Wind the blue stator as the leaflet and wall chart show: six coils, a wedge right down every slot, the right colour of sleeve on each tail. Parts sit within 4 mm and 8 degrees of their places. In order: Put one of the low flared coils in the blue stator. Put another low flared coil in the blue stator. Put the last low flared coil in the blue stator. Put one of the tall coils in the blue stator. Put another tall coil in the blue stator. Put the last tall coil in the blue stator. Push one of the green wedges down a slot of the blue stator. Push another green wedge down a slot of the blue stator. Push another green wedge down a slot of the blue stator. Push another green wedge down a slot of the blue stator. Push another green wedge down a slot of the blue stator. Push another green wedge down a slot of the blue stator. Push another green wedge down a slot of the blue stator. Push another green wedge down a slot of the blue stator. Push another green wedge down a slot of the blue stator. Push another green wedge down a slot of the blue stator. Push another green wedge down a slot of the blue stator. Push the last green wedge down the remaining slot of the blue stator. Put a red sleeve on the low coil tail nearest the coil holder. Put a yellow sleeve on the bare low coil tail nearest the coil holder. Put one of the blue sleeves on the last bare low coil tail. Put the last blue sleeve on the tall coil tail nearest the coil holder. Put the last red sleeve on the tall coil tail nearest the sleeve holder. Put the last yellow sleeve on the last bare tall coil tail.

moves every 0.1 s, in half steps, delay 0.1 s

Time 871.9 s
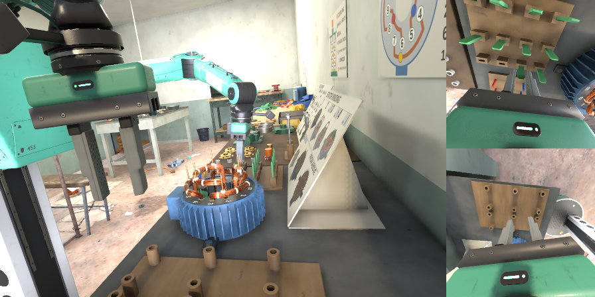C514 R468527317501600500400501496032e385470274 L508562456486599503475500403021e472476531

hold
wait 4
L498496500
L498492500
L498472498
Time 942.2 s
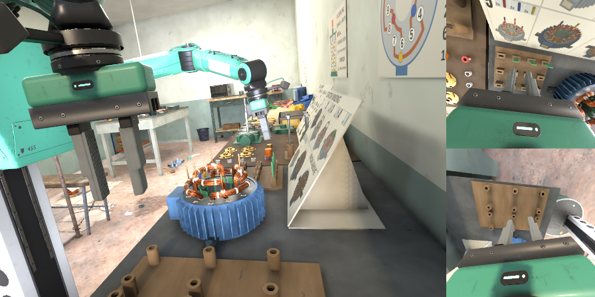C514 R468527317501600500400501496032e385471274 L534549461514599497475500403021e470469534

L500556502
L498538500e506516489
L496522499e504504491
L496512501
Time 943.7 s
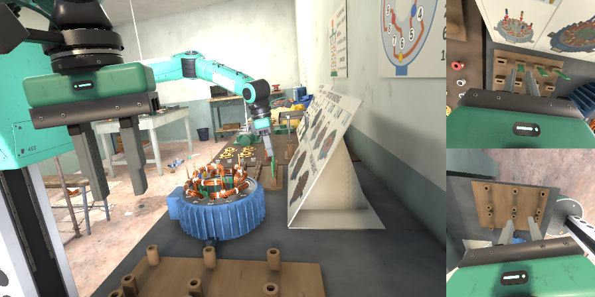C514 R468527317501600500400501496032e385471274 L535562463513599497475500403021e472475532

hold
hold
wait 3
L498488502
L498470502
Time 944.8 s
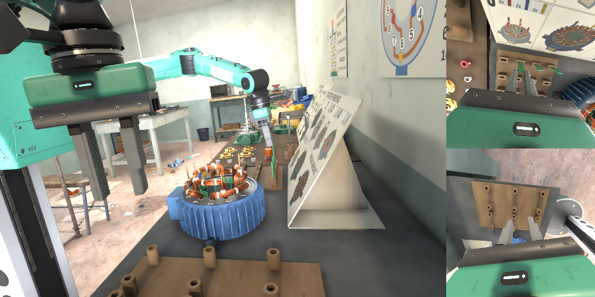C514 R468527317501600500400501496032e385471274 L536552462514599497474501403014e470471534

L457436423500514500500e512466462
L453450408500516500500e517474452
L449456405500516502500e518478447
L447458404500516502500e517476442
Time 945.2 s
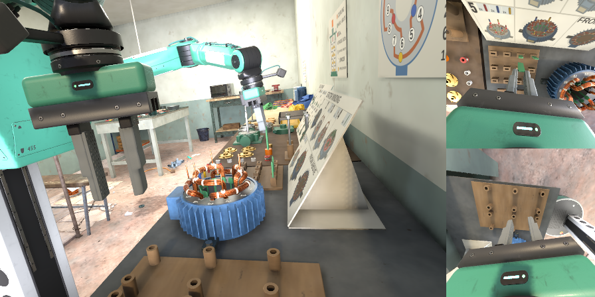C514 R468527317501600500400501496032e385471274 L528537449514599495465501406014e472463529

L447456404500516500500
L449458407500516500500
L447456404498514500500
L447456404498514500500e512478429
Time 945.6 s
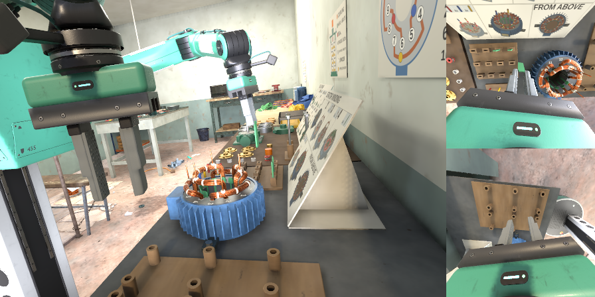C514 R468527317501600500400501496032e385471274 L516527426513599494453501412014e475457513

L449456405498516500500e508474424
L449456405500516500500e507478422
L447462404500516502500e505484419
L449472407500516500500e503490419
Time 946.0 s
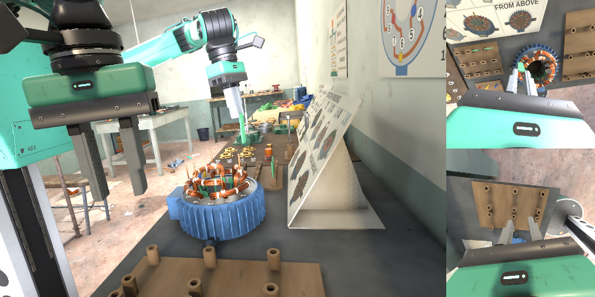C514 R468527317501600500400501496032e385471274 L507519408512599492445500417014e476452502

L457506425498518500500e504506433
L471554455498518500500
L487586483498516502500
L497592497498512502500
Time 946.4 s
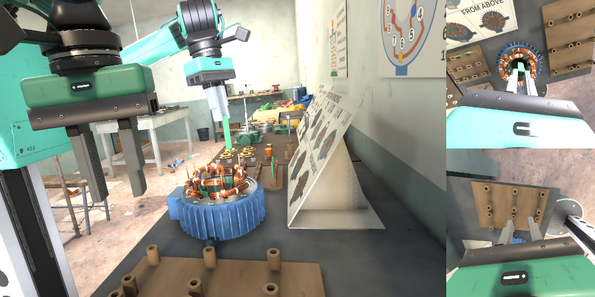C514 R468527317501600500400501496032e385471274 L498524391511599491434500425014e478456488

L498576502500506500500e510542492
L498556502e506528491
L496538501e504518493
L498524502
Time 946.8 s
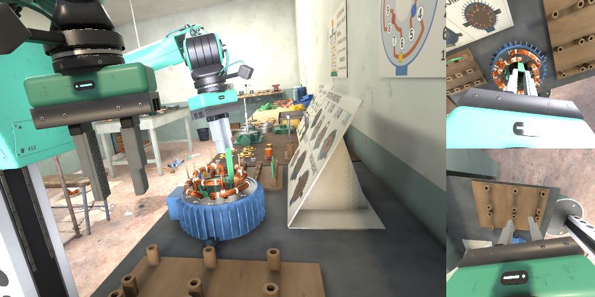C514 R468527317501600500400501496032e385471274 L498538391510599490431500428014e479462487

L499514504
hold
L499500504
hold
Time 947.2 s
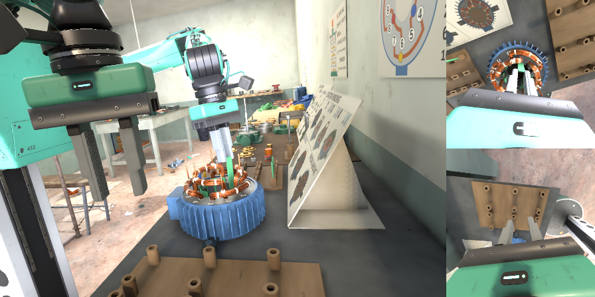C514 R468527317501600500400501496032e385470274 L498542391510599490431500428014e480464486

hold
L498506502
L498514502
L498518502
L500516502498500500500
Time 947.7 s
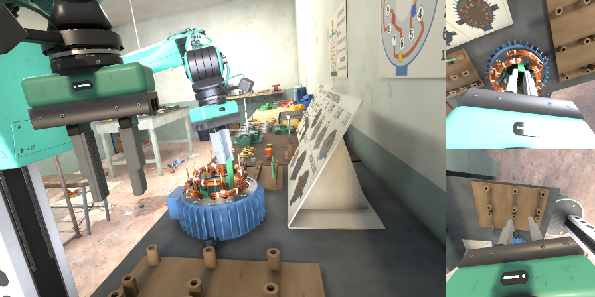C514 R468527317501600500400501496032e385470274 L498543391510599490431500428014e480465486

L497510503
hold
hold
hold
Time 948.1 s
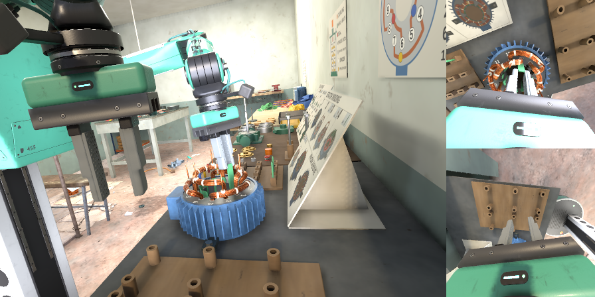C514 R468527317501600500400501496032e385470274 L498546391510599490431500428014e480466486

L498508502
L498522502
L499538504
L499544504e503522488
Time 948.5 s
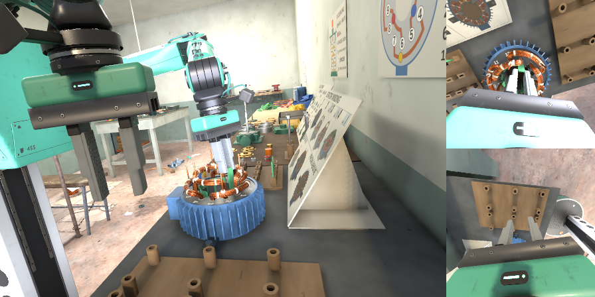C514 R468527317501600500400501496032e385470274 L498550391510599490431500428014e481469486

L498540502
L497530503500502498500
L497516503
L497504503500500500500
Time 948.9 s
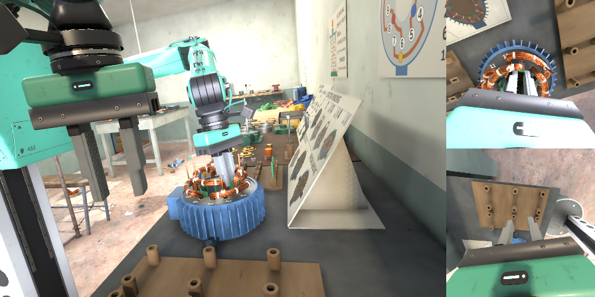C514 R468527317501600500400501496032e385471274 L498557391511599490430500429014e481472484

hold
hold
L497500503500500500510
L497500503500500500507
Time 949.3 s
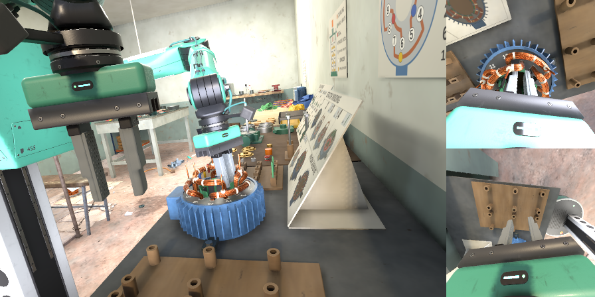C514 R468527317501600500400501496032e385471274 L498557391511599489430500428015e481472484

hold
L500496502
hold
L498490502
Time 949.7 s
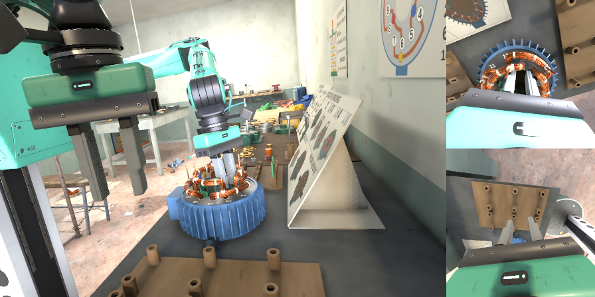C514 R468527317501600500400501496032e385471274 L498557391511599490430500428021e481472485

L497476503
L494444507
L494416511e494458517
L500406518500492500500e491448521
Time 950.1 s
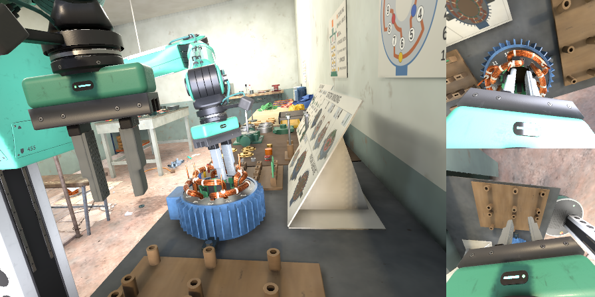C514 R468527317501600500400501496032e385471274 L497547392511599489430500428021e480466487

L509418533500484500500
L528460559500480500500
L547504586500480502500
L558528599500478502500e497516569
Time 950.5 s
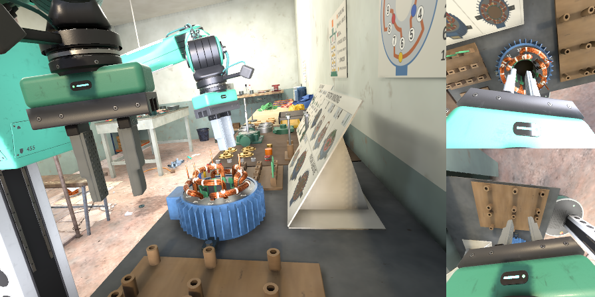C514 R468527317501600500400501496032e385471274 L503538403512599491440500420021e479461498

L560528599500478500500e494512564
L557526596500478500500e493514562
L556526598502478500500
L558528599502478500500
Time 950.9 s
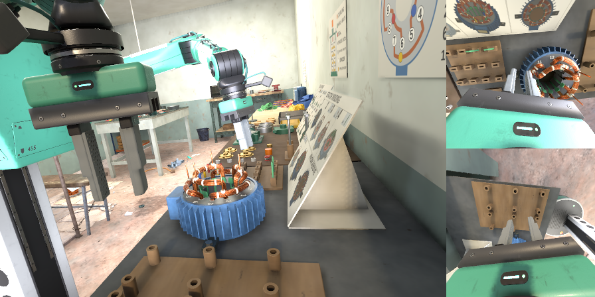C514 R468527317501600500400501496032e385471274 L514543421512599492452499412021e478463509

L558528599500478500500
L558530599500478500500e490522547
L557528596500478498500e489516541
L543534573500482498500
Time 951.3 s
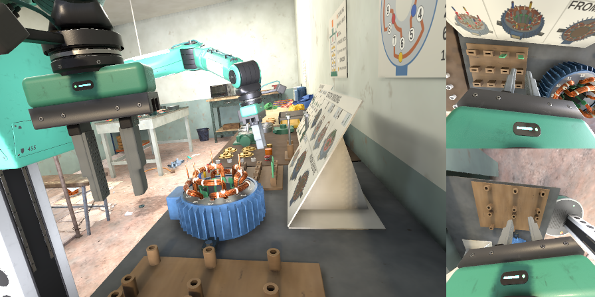C514 R468527317501600500400501496032e385471274 L527550441513599495467500406021e475468521

L528542549500486500500
L513544525500492500500
L502540509
L498530502
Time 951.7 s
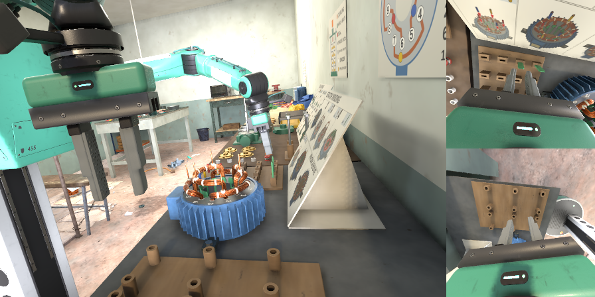C514 R468527317501600500400501496032e385471274 L532559450514599496475499403021e475474525

L498518502
L498508502
L498504502
hold
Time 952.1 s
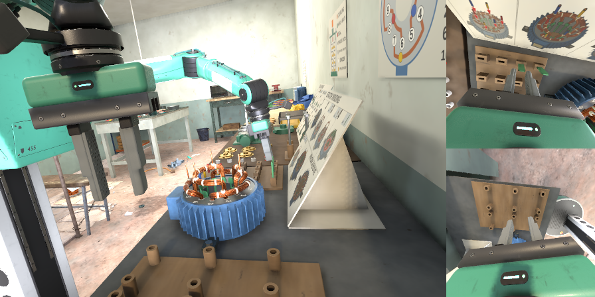C514 R468527317501600500400501496032e385471274 L532562450514599496475500403021e475475525

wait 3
L498496500
L500496500502500500500
hold
hold
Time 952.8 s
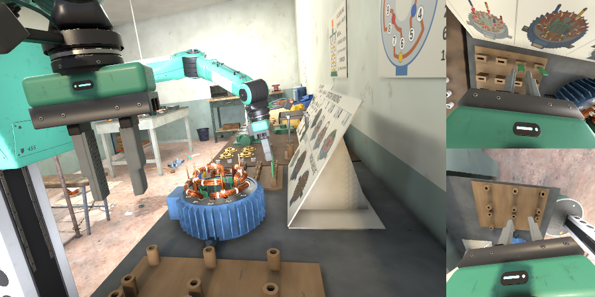C514 R468527317501600500400501496032e385471274 L532562450514599496475500403021e475475525

hold
L498498500500500500479
hold
hold
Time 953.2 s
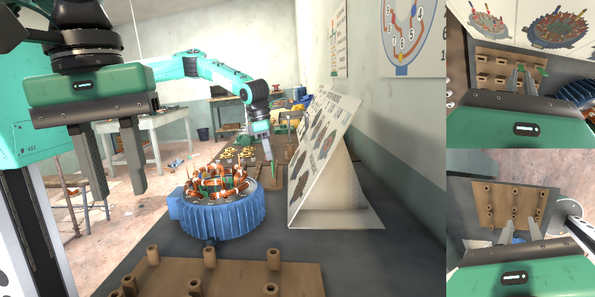C514 R468527317501600500400501496032e385471274 L532562450514599497475500403014e475475524

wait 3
L498484502
L498460502e498478500
L498430502500504498500e495464503
L498404502500512500500e490456510
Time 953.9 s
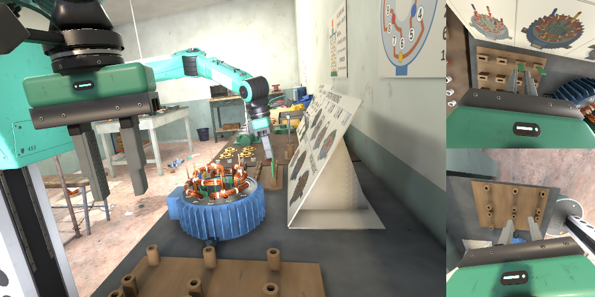C514 R468527317501600500400501496032e385471274 L533559450514599497475500403014e475473525

L490394488500522500500
L479402467500530500500
L463426443500534500500
L450450421500536500500e511480461
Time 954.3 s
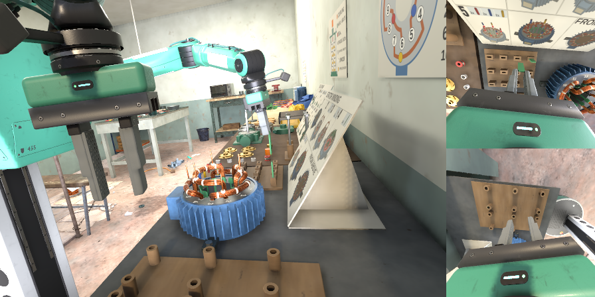C514 R468527317501600500400501496032e385471274 L530539447514599495461501408014e473464526

L441466407500536502500e514480448
L437468402500536500500e515482442
L437470402498534500500e513484441
L437470404498534500500
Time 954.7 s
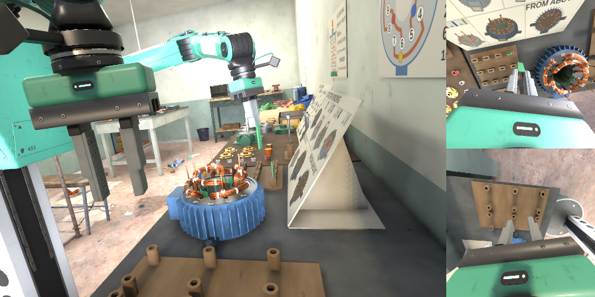C514 R468527317501600500400501496032e385471274 L519530428512599492439501421014e475459517

L437470406498534502500
L439470407500534502500
L437470404500536502500e507486422
L439470407498534500500
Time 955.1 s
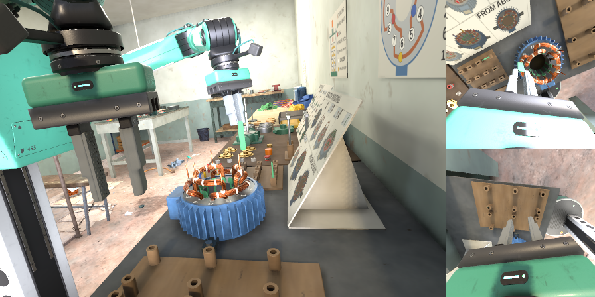C514 R468527317501600500400501496032e385471274 L506524408509599489421500439014e477457504

L445488416498536500500
L456524437498538500500
L473556463498534500500
L488574487498524500500e511544480
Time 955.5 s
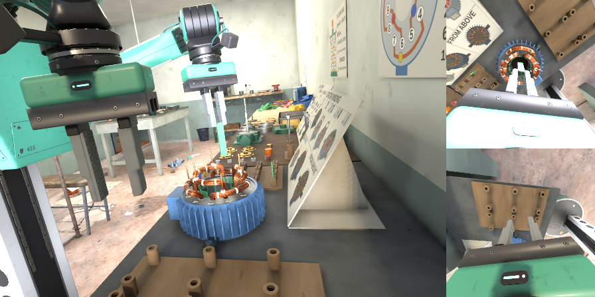C514 R468527317501600500400501496032e385471274 L495523390505599487408500462014e478457490

L496572501500514500500e508540490
L497558503500506500500e506532489
L496540501
L498524502
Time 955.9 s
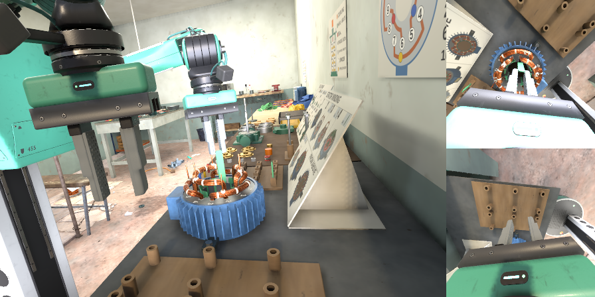C514 R468527317501600500400501496032e385471274 L494538388503599486404499473014e480465487

L497514503
L499504504
hold
hold
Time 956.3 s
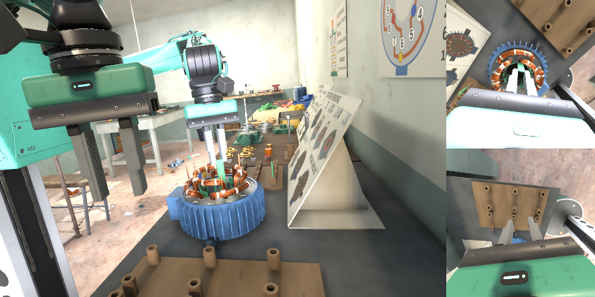C514 R468527317501600500400501496032e385471274 L494542388503599486404500473014e480467487

L498498502
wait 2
L500502502
L500506502
hold
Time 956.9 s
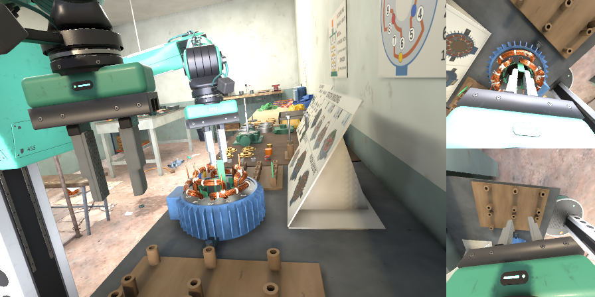C514 R468527317501600500400501496032e385471274 L494542388503599486404499473014e480467487

L497500503
hold
hold
L497502503
L497506503
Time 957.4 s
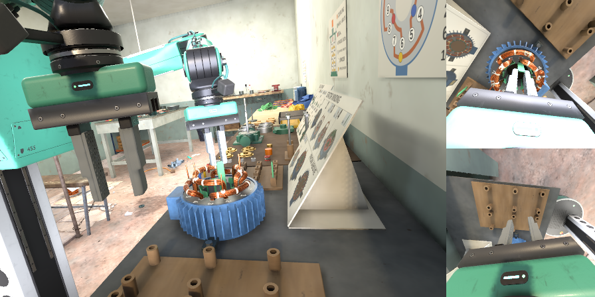C514 R468527317501600500400501496032e385471274 L493543388503599486404499473014e480467487

L497512503
L498514502
hold
L497502503
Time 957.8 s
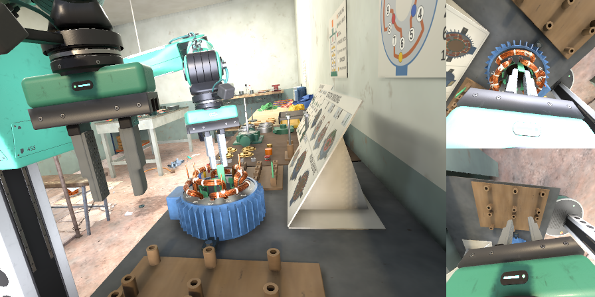C514 R468527317501600500400501496032e385471274 L493545388503599486404500473014e481469486

L497498503
hold
L497500503
L497510503
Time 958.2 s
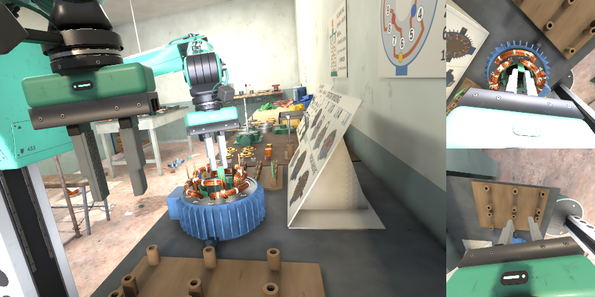C514 R468527317501600500400501496032e385471274 L493545388504599486404500473014e481469487

L497522503
L500536502500500502500
L500546502e503526486
L497548503
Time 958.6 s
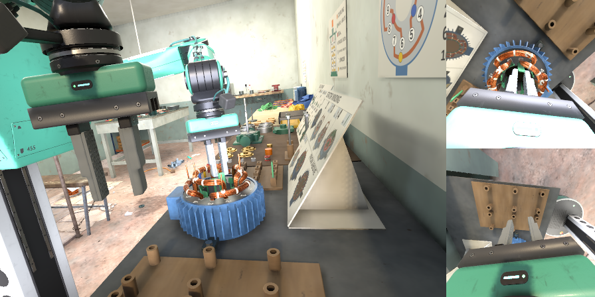C514 R468527317501600500400501496032e385471274 L493552388503599486404499473014e481472486

L497538503
L497520503
hold
L497500503
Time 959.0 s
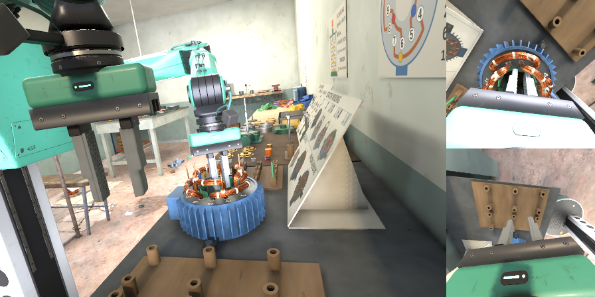C514 R468527317501600500400501496032e385471274 L493557388503599486404499473014e481475485

hold
L497500503502500500510
L497500503502500500507
L499498504
hold
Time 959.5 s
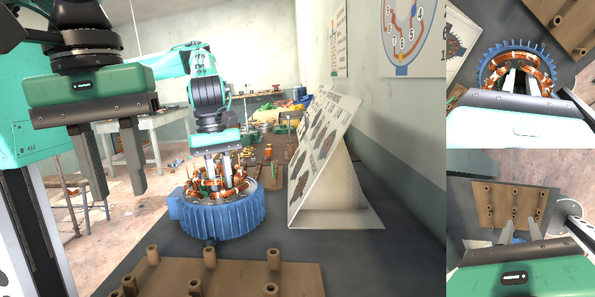C514 R468527317501600500400501496032e385470274 L493557388503599486404499473021e481475485

L500492502
L497470505
L496440507
L497410512498494500500e495452515
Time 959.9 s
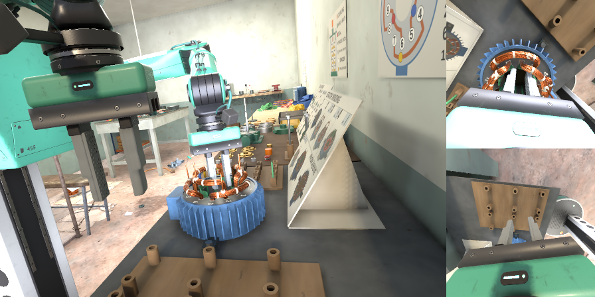C514 R468527317501600500400501496032e385470274 L493555389503599487404499473021e481474485

L500400516500486500500
L514424532500474500500
L532464550500464500500
L547498568500460500500
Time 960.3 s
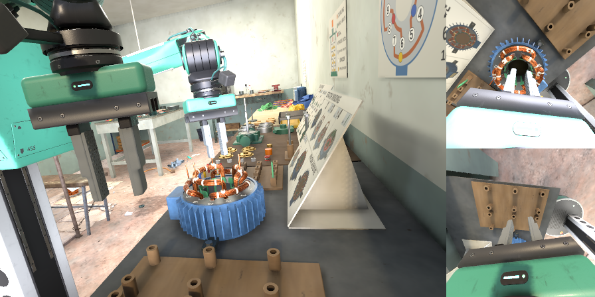C514 R468527317501600500400501496032e385471274 L494537392505599486407499463021e480464490

L557512578500460500500e497502553
L558520580500460500500e495502550
L559518578500460500500
L558520580502460500500
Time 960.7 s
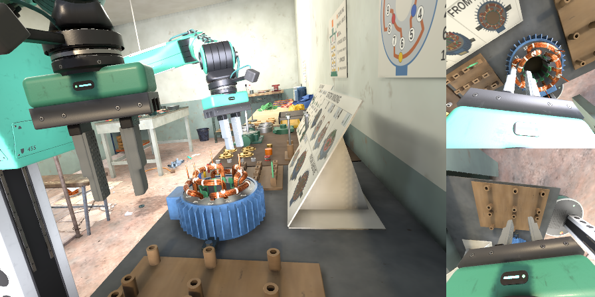C514 R468527317501600500400501496032e385471274 L506539407508599488422499438021e479463502

L558520580502460500500
L558520582500460500500e493508541
L558520580500460498500
L556520580500460498500
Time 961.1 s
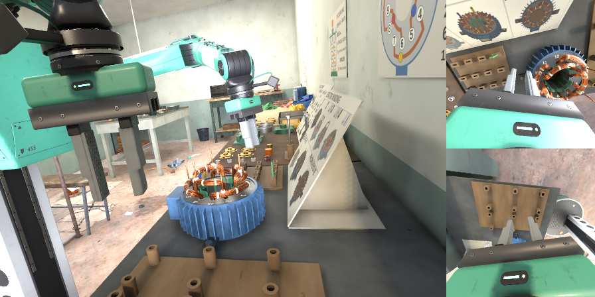C514 R468527317501600500400501496032e385471274 L520544425511599492446499416021e477465514

L550528570500462500500
L533546546500466500500
L514562521502470498500e506526489
L501560506502482498500e508522481
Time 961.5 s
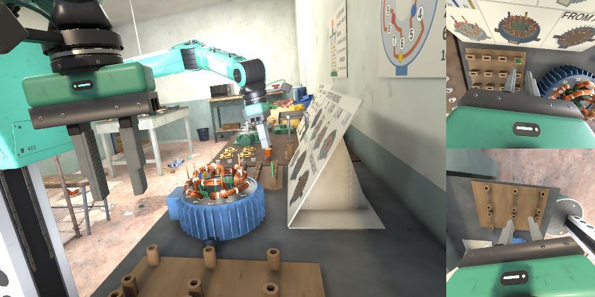C514 R468527317501600500400501496032e385471274 L529550437513599495467499405021e477469518

L498546502
L498532502
L498518502
L498508502
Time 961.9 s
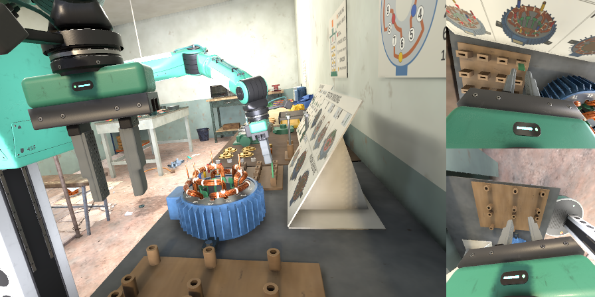C514 R468527317501600500400501496032e385471274 L529561438514599497475500403021e478473516

hold
hold
L498498500
hold
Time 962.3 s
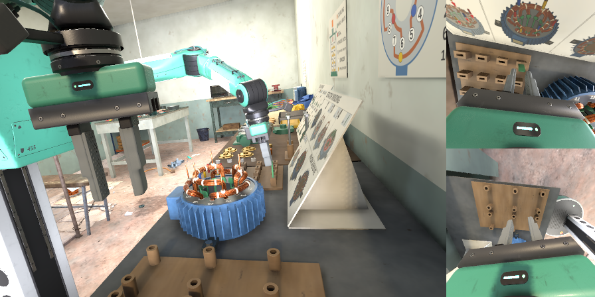C514 R468527317501600500400501496032e385471274 L529562438514599497475500403021e478474515

hold
L498498502500500500479
hold
hold
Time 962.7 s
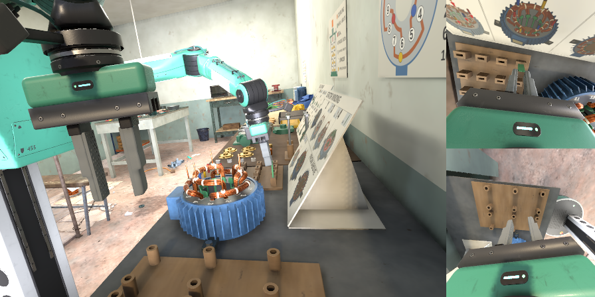C514 R468527317501600500400501496032e385471274 L529562437514599497475500403014e478474515

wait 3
L500496502
L498490502
L498478500
L498446500498502500500
L498416500500506500500e492462508
